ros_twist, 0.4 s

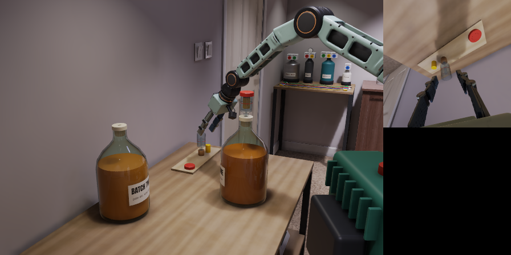R 773 -200 143, 55 -14 -82, 25 97 0, 57. Base. Camera 47 1016 579, 53 -80 -29, -83 -55 -1

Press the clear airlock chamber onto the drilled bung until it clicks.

twist: {linear: {x: 0.009, y: -0.010, z: -0.015}, angular: {x: 0.00, y: 0.00, z: 0.00}}
gripper: {position: 0.057}
cmd_vel: {linear: {x: 0.000, y: 0.000}, angular: {z: 0.000}}
